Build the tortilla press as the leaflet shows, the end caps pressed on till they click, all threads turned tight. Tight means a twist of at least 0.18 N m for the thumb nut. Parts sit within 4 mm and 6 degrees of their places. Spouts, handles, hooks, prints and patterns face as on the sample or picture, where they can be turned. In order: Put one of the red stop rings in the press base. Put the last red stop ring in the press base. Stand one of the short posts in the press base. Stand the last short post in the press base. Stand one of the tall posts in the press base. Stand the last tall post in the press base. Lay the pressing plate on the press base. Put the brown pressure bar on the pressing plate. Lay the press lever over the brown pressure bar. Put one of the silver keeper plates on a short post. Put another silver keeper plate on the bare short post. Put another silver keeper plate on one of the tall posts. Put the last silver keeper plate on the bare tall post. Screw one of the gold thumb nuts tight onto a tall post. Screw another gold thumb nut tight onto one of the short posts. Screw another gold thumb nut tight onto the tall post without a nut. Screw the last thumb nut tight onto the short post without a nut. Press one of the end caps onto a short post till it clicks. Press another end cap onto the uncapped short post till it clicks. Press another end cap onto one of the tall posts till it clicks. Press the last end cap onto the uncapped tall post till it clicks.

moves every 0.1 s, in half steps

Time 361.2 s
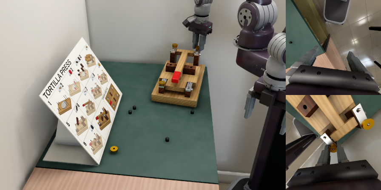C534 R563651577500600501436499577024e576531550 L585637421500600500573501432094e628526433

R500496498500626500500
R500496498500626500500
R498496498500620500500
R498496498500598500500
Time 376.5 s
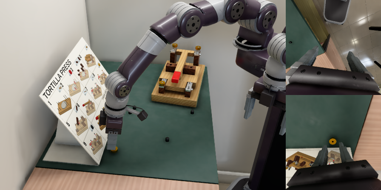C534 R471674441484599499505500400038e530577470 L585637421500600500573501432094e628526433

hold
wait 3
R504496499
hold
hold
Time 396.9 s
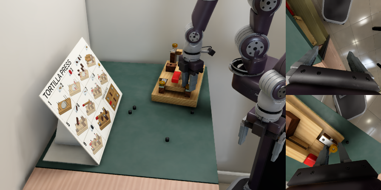C534 R544663512499600500564501424032e574543510 L585663421500600501573501432094e628552433

R502498500500378500500
R502498500500380500500
R502498500500384500500
R502498500500404500500
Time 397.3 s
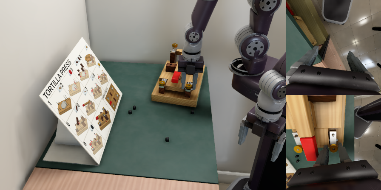C534 R544663512499600500600501497032e574543510 L585663421500600501573501432094e628552433

R504498499500430500500
R502498500500462502500
R502498500500486502500
R502500500500498500500
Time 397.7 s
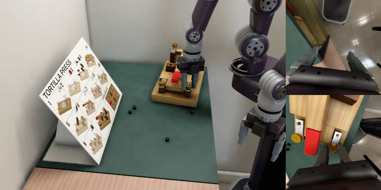C534 R544663512499600500598501521032e574543510 L585663421500600501573501432094e628552433

hold
hold
R502498500500500500468
R502496500
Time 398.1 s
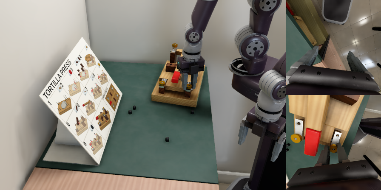C534 R544664512499600500598501522024e574543510 L585663421500600501573501432094e628552433

hold
hold
R502496500500504502500
R502496500500524502500
R502496500500550500500
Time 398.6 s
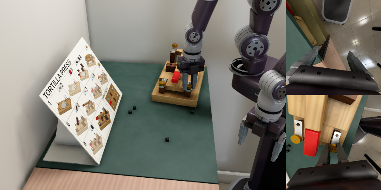C534 R544664512499600500599501515024e574543510 L585663421500600501573501432094e628552433

R502496500500582500500
R502496500500606500500
R502496500500618500500
R502496500500620500500
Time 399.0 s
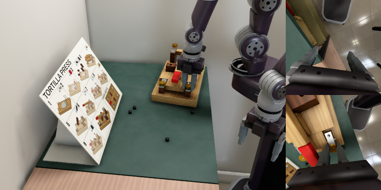C534 R544664512499600500591501458024e574543510 L585663421500600501573501432094e628552433

R502496500500622500500
R502496500500620500500
R502496500500620502500
R502496500500620502500
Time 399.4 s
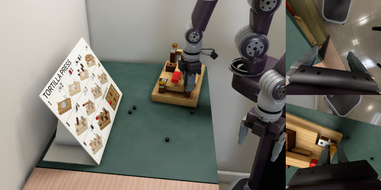C534 R544664512499600500516500401024e574543510 L585663421500600501573501432094e628552433

R502496500500620500500
R502496500500618500500
R502496500500620500500
R502496500500622500500
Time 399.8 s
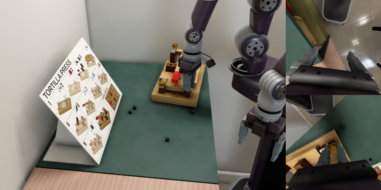C534 R544664512499600500436500423024e574543510 L585663421500600501573501432094e628552433

R502496500500622500500
R502496500500622500500
R502496500500622500500
R502496500500622500500
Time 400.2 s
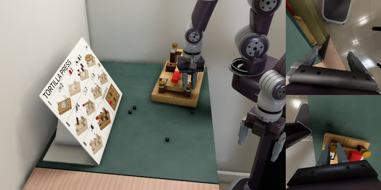C534 R544664512499600500401499488024e574543510 L585663421500600501573501432094e628552433

R502496500500620500500
R502496500500620500500e508500499
R502496500500622500500
R502496500500618500500
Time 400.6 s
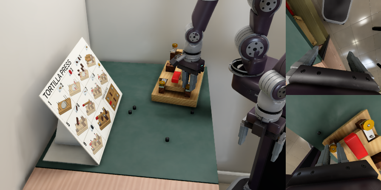C534 R544664512499600500435499576024e574544510 L585663421500600501573501432094e628552433

R502496500500596500500
R500496500500570500510
R500496500500538500508
hold
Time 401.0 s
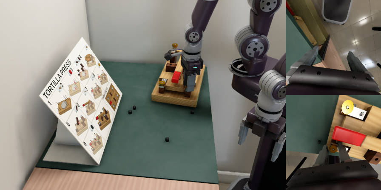C534 R544663512499600500482500598033e574544510 L585663421500600501573501432094e628552433

hold
R504498499500496500500
R504498499500476500500
R502498500500450500500
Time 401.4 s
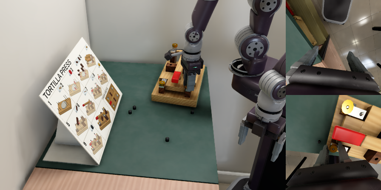C534 R544663512499600500476500597032e574543510 L585663421500600501573501432094e628552433

R502500500500418500500
R502500500500394500500
R502498500500382500500
R502498500500380500500
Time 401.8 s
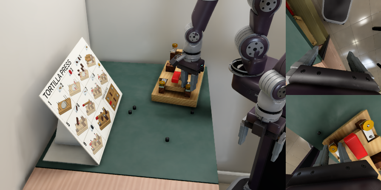C534 R544663512499600500420499560032e574544510 L585663421500600501573501432094e628552433

R502498500500380500500
R502498500500380500500
R502498500500380500500
R502498500500380500500
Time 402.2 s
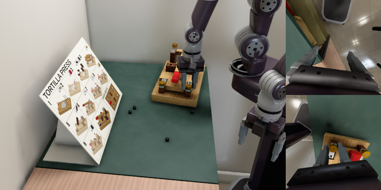C534 R544663512499600500403499478032e574544510 L585663421500600501573501432094e628552433

R504498499500380500500
R504498499500380500500
R502498500500380500500
R502498500500380500500
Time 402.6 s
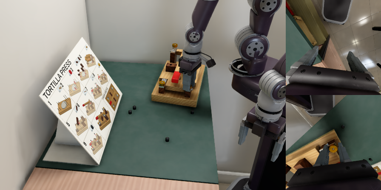C534 R544663512499600500454500411032e574543510 L585663421500600501573501432094e628552433

R502500500500380500500
R502500502500380500500
R502498502500380500500
R502498500500380500500
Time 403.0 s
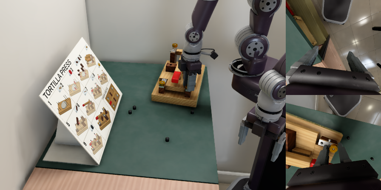C534 R544663512499600500537500407032e574544510 L585663421500600501573501432094e628552433

R502498500502380500500
R502498500502380500500
R502498500500378500500
R502498500500382500500
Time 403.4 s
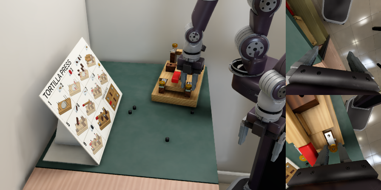C534 R544663512500600500595501468032e574544510 L585663421500600501573501432094e628552433

R502498500500404502500
R502498500500430502500
R502498500500462500500
hold
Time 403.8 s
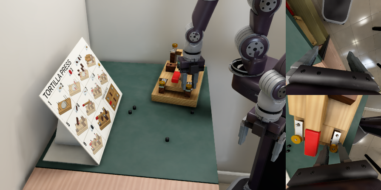C534 R544663512499600500598501520032e574543510 L585663421500600501573501432094e628552433

R502498500500498500500
hold
hold
R502500500500500500468
hold
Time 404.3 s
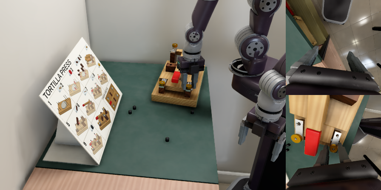C534 R544663512499600500598501521024e574543510 L585663421500600501573501432094e628552433

hold
hold
R502498500500504500500
R502498500500524500500
R502498500500550500500
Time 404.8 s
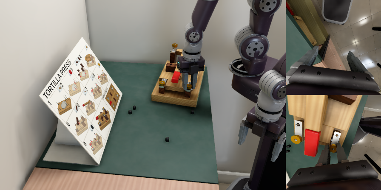C534 R544663512499600500599501515024e574543510 L585663421500600501573501432094e628552433

R502498500500582500500
R502498500500606500500
R502498500500616500500
R502498500500620500500
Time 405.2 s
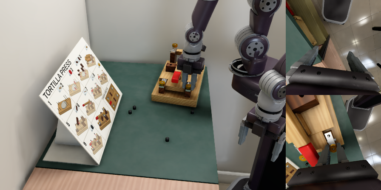C534 R544663512499600500586501448024e574543510 L585663421500600501573501432094e628552433

R502498500500620500500
R502500500500620500500
R500500500500620500500
R500500500500620500500
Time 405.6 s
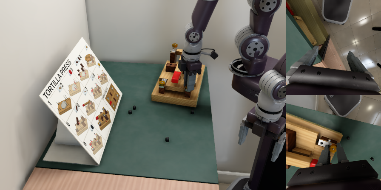C534 R544663512499600500516500401024e574544510 L585663421500600501573501432094e628552433

R500500500500620502500
R500500500500620502500
R500500500500620500500
R500500500500620500500
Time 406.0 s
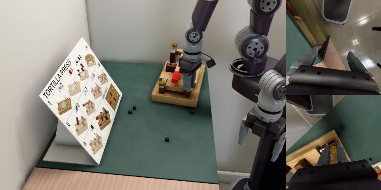C534 R544663512499600500435500424024e574544510 L585663421500600501573501432094e628552433

R500500500500620500500
R502500500500620500500
R502500500500622500500
R502500500500622500500
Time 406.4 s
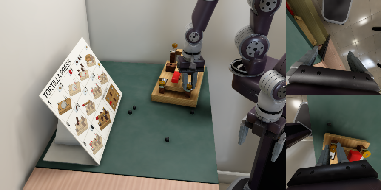C534 R544664512499600500400499500024e574544510 L585663421500600501573501432094e628552433

R502500500500620500500
R502500500500618500500
R502500500500620500500
R502500500500616500500
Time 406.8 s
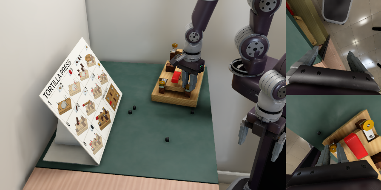C534 R544664512499600500435499576024e574544510 L585663421500600501573501432094e628552433

R502500500500596500500
R502500500500570500510
R502500500500538500508
R502498500500510500500
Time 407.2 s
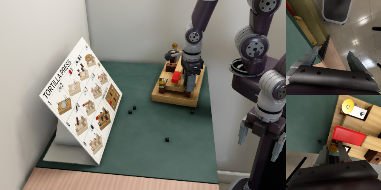C534 R544664512499600500482500598032e574544510 L585663421500600501573501432094e628552433

R502498500500478500500
R502498500500450500500
R502498500500418500500
R502498500500394502500
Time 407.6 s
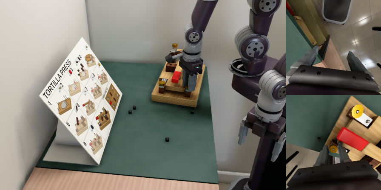C534 R544664512500600500451500587032e574544510 L585663421500600501573501432094e628552433

R502498500500382502500
R502498500500380500500
R502498500500382500500
R502498500500382500500
